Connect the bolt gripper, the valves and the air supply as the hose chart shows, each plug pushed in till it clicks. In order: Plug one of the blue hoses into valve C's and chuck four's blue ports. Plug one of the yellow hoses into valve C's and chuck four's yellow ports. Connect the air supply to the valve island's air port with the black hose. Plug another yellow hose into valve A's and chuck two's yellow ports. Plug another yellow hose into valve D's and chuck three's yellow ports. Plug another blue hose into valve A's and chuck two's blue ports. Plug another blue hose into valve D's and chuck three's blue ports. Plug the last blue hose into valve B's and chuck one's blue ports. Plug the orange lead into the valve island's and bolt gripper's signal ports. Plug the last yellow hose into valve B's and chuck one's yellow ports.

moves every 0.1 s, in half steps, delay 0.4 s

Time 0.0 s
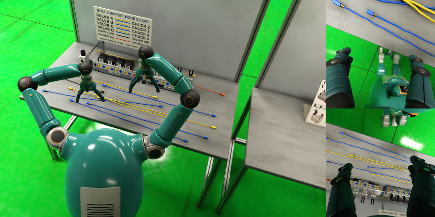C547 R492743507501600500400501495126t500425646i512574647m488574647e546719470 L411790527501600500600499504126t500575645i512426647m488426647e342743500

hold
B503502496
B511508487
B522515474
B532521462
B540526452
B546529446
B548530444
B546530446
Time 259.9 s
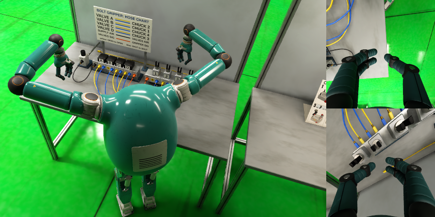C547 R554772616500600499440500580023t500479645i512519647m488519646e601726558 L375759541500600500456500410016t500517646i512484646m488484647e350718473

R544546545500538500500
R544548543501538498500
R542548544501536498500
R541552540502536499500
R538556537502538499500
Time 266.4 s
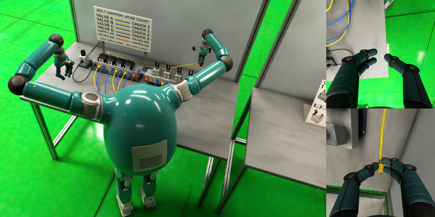C547 R585785629500600500504500600006t500488645i512510646m488512646e603728556 L375759541500600500456500410016t500517646i512484646m488484647e350718473

B500499496
B499498489
B498497481
B498495473
B498494465
B497493458
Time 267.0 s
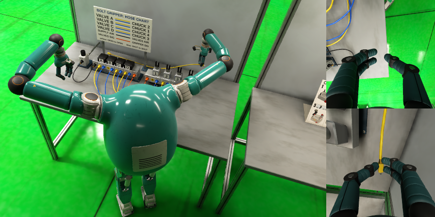C547 R586784628500600500505500600006t500488645i512510646m488512646e604728556 L376759542500600500455500410016t500517646i512484646m488484647e350718473

B496492451
B495491445
B495490439
B495489434
B494488430
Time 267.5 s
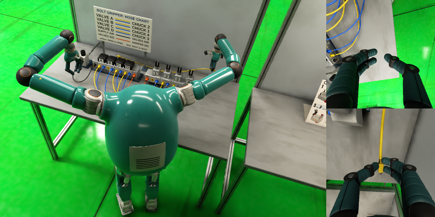C547 R607785614500600500517500599006t500488645i512510646m488512646e614728542 L388759555500600500445500417016t500517646i512484646m488484647e353718488

B493487426
B493486422
B493486419
B493486417
B493486416
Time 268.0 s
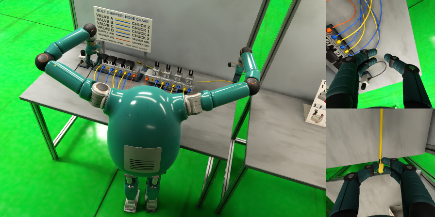C547 R642785580500600500540500592006t500488645i512510646m488512646e631728510 L415760575500600500426500432016t500517646i512484646m488484647e364718518

B493486415
B493486416
B493486417
B493487419
B493487421
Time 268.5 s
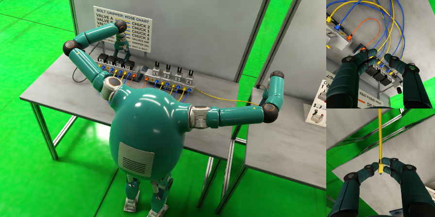C547 R676785520500600500569500573006t500488645i512510646m488512646e642728453 L460759591500600500408500461016t500517646i512484646m488484647e396718556

B494488425
B494488429
B494489434
B495489439
B496491445
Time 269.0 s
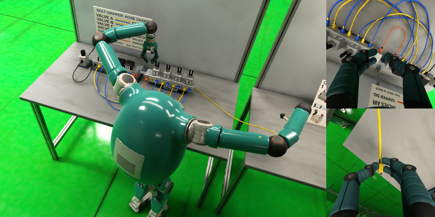C547 R687785460500600500587500549005t500488645i512510646m488512646e635728407 L502759592500600500401500490016t500517646i512484646m488484647e431718578

B496492452
B497493458
B497494465
B498495473
B499496481
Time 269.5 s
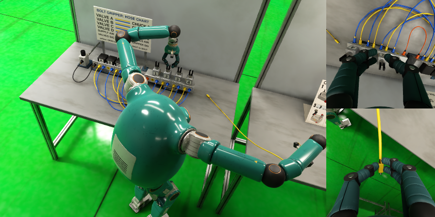C547 R684785419500600500595500530005t500488645i512510646m488512646e624728380 L530759586500600500401500510016t500517646i512484646m488484647e455718586

B499498489
hold
hold
hold
hold
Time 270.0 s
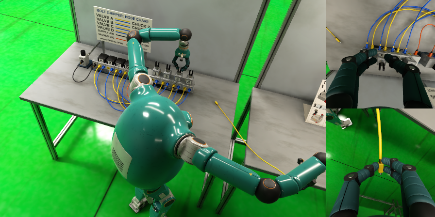C547 R680785398500600500598500520005t500488645i512510646m488512646e613728362 L544759580500600500402500521016t500517646i512484646m488484647e472718589

hold
hold
hold
L518508499500498500500t500503500i500497500m500497500
L540516495500494500500
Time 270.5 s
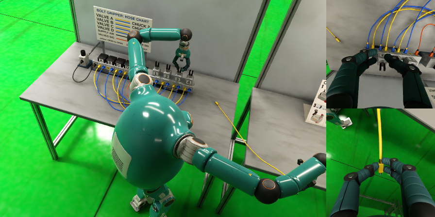C547 R679785398500600500598500520005t500488645i512510646m488512646e613728363 L544759580500600500402500521016t500517646i512484646m488484647e472718589

L558524493500490500500
L571530492500484500500
L581534491500482500500
L585538490500482500500
L587540491502482499500
L587540491502482499500
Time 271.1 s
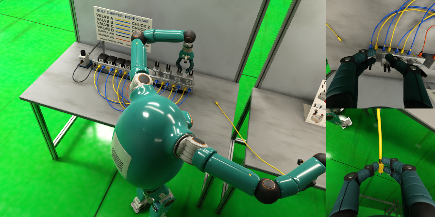C547 R679785398500600500598500520005t500488644i512510646m488512646e613728363 L553763579500600500401500516021t500520646i512482646m488481647e483721591

L586542489499482498500
L586544489499482498500
L585546490502482499500e577518478
L583546490502482499500e575518472
L581550491502482499500e572524469
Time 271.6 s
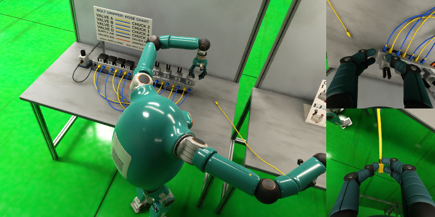C547 R679785398500600500598500520005t500488644i512510646m488512646e613728363 L574773577499600500400499500022t500520646i512481646m488481647e502727591

L581552491501482498500e570526463
L577558492499482498500
L573558493499482498500
L560562493502482499500
L546560495502484499500
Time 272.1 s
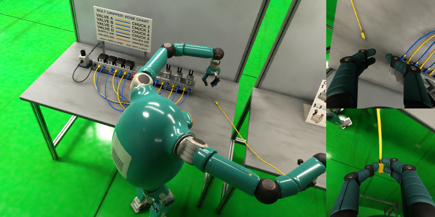C547 R679784398500600500598500520005t500488644i512510646m488512646e613728362 L597785575499600500401499483022t500520646i512481646m488481647e523733584

L526548497501486498500
L512536499501490498500
L504518501
hold
L500502500
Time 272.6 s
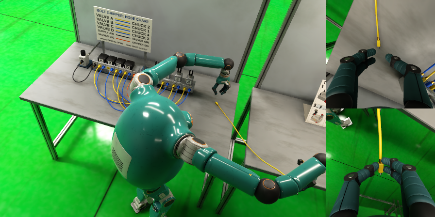C547 R679785398499600500598501520005t500488644i512510646m488512646e613728363 L614801573499600500405499467022t500520646i512481646m488481647e540741573

hold
hold
hold
L501518496502496501500
L501540489507492504500
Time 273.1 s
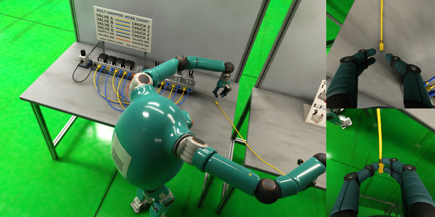C547 R679785398500600500598500520005t500488644i512509646m488512646e613728363 L616806573500600500407500463022t500520646i512481646m488481647e541744571

L502556487507492504500
L504556491507492502500
L501548496
L499538498
L500526500
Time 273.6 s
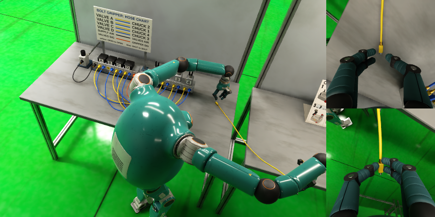C547 R679785398499600500598501520005t500488644i512509646m488512646e613728363 L616813571498600504409500459022t500520646i512481646m488481647e543747569

L500518500e503502497
L500510500e504498499
hold
hold
Lt500495500i500504500m500506500
